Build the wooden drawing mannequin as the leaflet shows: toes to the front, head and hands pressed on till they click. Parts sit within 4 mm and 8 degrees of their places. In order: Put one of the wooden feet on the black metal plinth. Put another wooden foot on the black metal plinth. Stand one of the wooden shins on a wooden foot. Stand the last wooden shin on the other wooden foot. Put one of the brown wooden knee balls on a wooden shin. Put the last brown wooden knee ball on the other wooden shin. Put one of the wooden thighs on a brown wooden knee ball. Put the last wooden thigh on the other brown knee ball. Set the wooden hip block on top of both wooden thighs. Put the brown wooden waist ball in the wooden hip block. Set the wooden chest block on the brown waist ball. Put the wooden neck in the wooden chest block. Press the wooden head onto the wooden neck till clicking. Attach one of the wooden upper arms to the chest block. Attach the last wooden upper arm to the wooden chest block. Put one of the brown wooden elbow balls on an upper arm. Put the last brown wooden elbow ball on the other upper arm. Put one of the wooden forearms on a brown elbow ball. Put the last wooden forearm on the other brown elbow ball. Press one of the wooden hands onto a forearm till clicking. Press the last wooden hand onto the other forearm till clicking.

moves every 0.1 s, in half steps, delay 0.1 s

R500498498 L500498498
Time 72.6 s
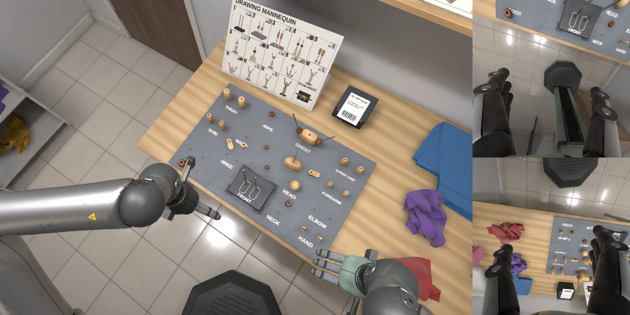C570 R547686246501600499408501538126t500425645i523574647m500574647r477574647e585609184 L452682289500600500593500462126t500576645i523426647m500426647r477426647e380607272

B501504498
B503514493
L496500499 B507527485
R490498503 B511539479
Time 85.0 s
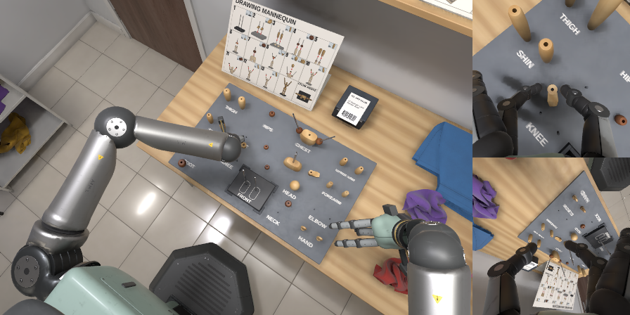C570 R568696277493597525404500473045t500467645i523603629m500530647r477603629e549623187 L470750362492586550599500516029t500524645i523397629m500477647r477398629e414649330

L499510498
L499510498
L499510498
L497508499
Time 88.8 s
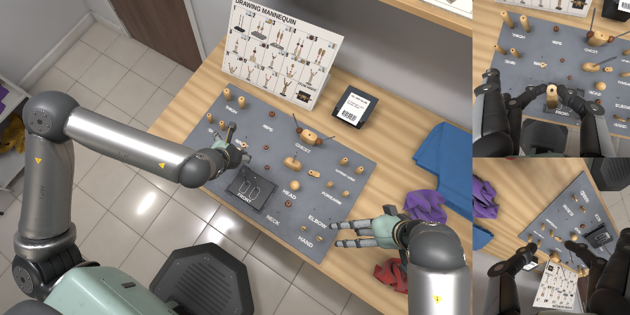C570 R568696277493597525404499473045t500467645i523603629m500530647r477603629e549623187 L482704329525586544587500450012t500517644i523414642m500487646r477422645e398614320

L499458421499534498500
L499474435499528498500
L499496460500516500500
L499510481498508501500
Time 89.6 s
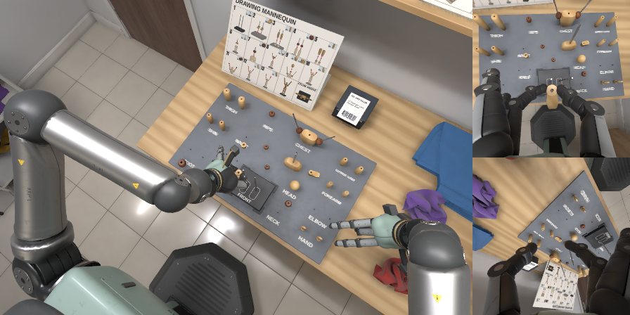C570 R568696277493597525404500473045t500467645i523603629m500530647r477603629e549623188 L482700314534587537574500433012t500517644i523414642m500487646r477422645e395611318

L497498499
L501500504
L504502509500498500500
R497498499 L506502508
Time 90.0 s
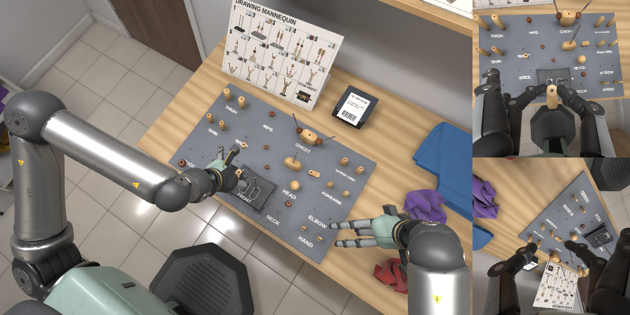C570 R568696277493597525404500473045t500467645i523603629m500530647r477603629e549623187 L483700315533587537574500433012t500517644i523414642m500487646r477422645e396611319

L505500507
L505500507500498500500
L503500508498498501500
L503504508
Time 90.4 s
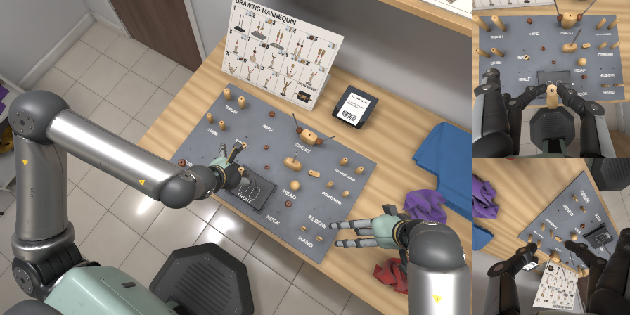C570 R568696277493597525404500473045t500467645i523603629m500530647r477603629e549623187 L484700317532587537575500434012t500517644i523414642m500487646r477422645e397612319

L502506506
L501508504
L498508501
L497510499e508500497
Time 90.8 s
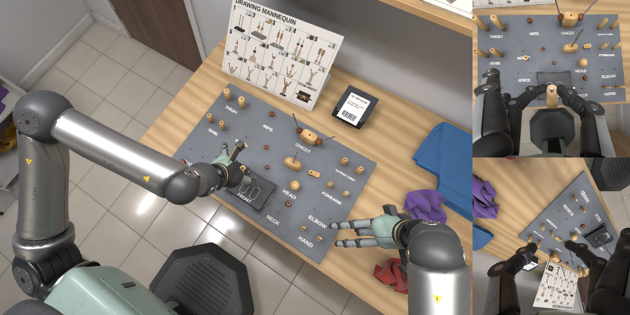C570 R568696277493597525404500473045t500467645i523603629m500530647r477603629e549623187 L485702318532587536575500434012t500517644i523414642m500487646r477422645e398613320

L497510499e508500497
L497510499500500500500e508506502
L496510498
L497506499
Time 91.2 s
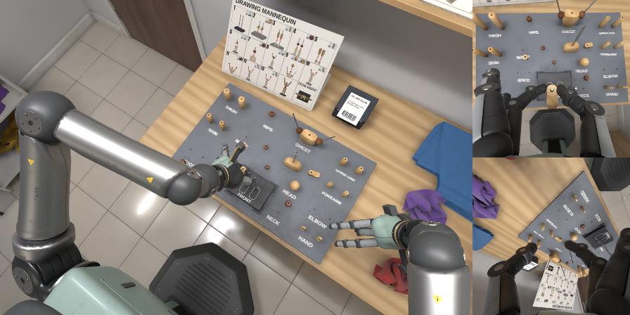C570 R568696277493597525404500473045t500467645i523603629m500530647r477603629e549623187 L485705318532587536575500434012t500517644i523414642m500487646r477422645e399613319

L497502499
hold
hold
L496508498502500499500m500517493
L496518498507500495500t500489495m500516494
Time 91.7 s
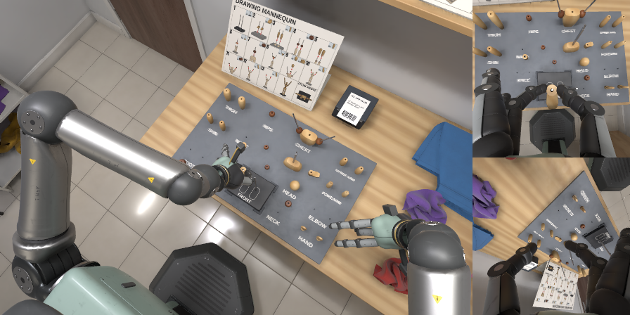C570 R568696277493597525404500473045t500467645i523603629m500530647r477603629e549623187 L485705318532587536575500434012t500517644i523414642m500487646r477422645e399614320

L496526498514500488500t500489496m500515495
L493530497522500482500
L493534497521500481500t500490496m500515494
L495538496517500483500
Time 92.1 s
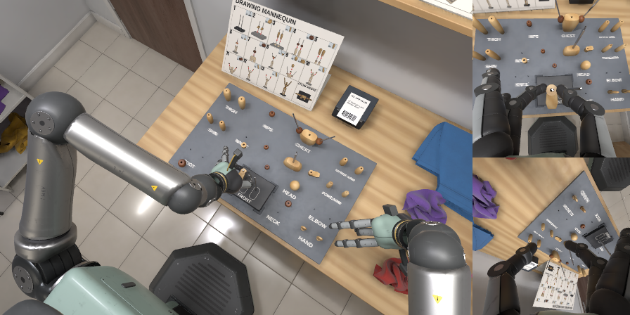C570 R568696277493597525404500473045t500467645i523603629m500530647r477603629e549623187 L485711318540579546575501434013t500517644i523414642m500486647r477422645e404616320

L495548496510500490500m500514494
L496558498
L494564499
L494564499e532540504
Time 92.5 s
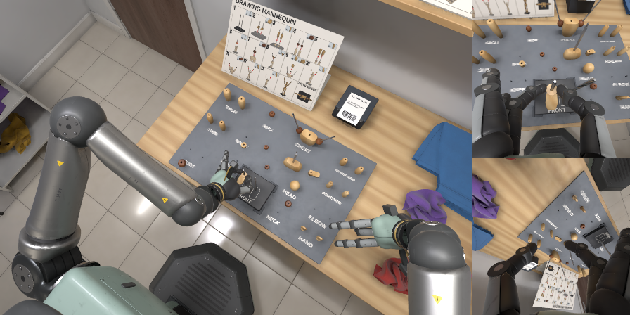C570 R568696277493597525404500473045t500467645i523603629m500530647r477603629e549623187 L485723318545574551575501434013t500517644i523414642m500486647r477422645e412624321

L496564501
L497564499
L496564498
L496560498
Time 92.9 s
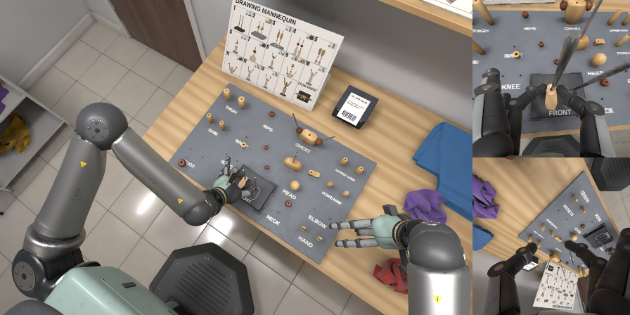C570 R568696277493597525404500473045t500467645i523603629m500530647r477603629e549623187 L485737318545573551575501434013t500517644i523414642m500486647r477422645e418634322

L496546501
L496534501
L494524499
L494516499500498500500
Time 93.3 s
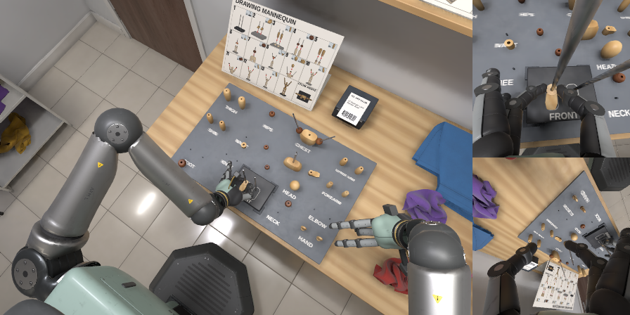C570 R568696277493597525404500473045t500467645i523603629m500530647r477603629e549623187 L485747318545573551575500434013t500517644i523414642m500487647r477422645e421640323

hold
L496502501
hold
hold
